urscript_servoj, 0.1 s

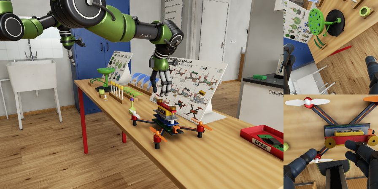R joints -4 18 68 38 -77 99, 587 -121 941, 0 -2 -100, -19 -98 2, 51, tips 0 -34 146, 12 34 147, -12 34 147. L joints 34 0 109 0 -103 0, 482 494 1065, 59 41 -70, -58 -39 -72, 126, tips 0 75 145, 12 -74 147, -12 -74 147. Torso joints 830. Base. Camera 52 -688 1148, 59 76 -27, 79 -62 -1
servoj([-0.0703, 0.3197, 1.1846, 0.6676, -1.3516, 1.7320]) # right
rq_move(151) # right
set_thumb([0.000, -0.034, 0.146]) # right
set_index([0.012, 0.034, 0.147]) # right
set_middle([-0.012, 0.034, 0.147]) # right
servoj([0.5983, -0.0040, 1.9068, -0.0027, -1.7996, 0.0019]) # left
rq_move(0) # left
set_thumb([0.000, 0.075, 0.145]) # left
set_index([0.012, -0.074, 0.147]) # left
set_middle([-0.012, -0.074, 0.147]) # left
set_torso([0.830])
set_base([0.000, 0.000, 0.0000])

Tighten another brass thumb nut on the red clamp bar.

servoj([-0.0426, 0.1685, 1.5149, 0.6579, -1.5049, 1.8397]) # right
rq_move(153) # right
set_thumb([0.000, -0.035, 0.146]) # right
set_middle([-0.012, 0.033, 0.147]) # right
servoj([0.5985, -0.0050, 1.9077, -0.0025, -1.7992, 0.0017]) # left
set_base([0.000, 0.000, 0.0001])
